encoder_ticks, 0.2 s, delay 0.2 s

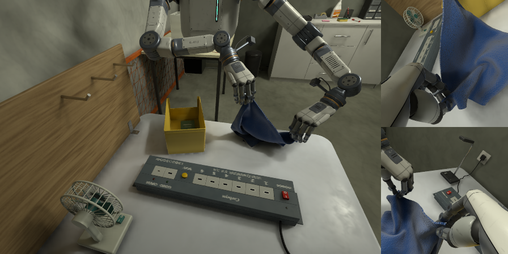R joints 52 1 -89 100 13 -69 75, 343 207 915, 3 26 -96, 85 51 17, 0, tips 15 41 124, 23 53 126, 4 53 126, -13 47 122, -27 49 110. L joints 1 54 -4 60 107 -68 -98, 366 399 799, 11 -10 -99, -55 82 -15, 1, tips 16 -42 122, 21 -59 125, 4 -57 125, -13 -54 122, -27 -56 110. Torso joints 632. Camera 959 167 1259, -75 -22 -62, -25 97 -3
2638,2056,1034,3190,2193,1267,2898,0,15,41,124,23,53,126,4,53,126,-13,47,122,-27,49,110,2060,2659,2007,2728,3268,1278,930,1,16,-42,122,21,-59,125,4,-57,125,-13,-54,122,-27,-56,110,632

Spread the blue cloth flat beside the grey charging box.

2633,2057,1030,3184,2187,1275,2900,0,17,62,115,20,42,121,4,46,123,-13,48,122,-27,49,110,2068,2651,2006,2715,3261,1275,920,0,17,-55,117,20,-49,122,4,-53,123,-13,-53,122,-27,-55,110,676
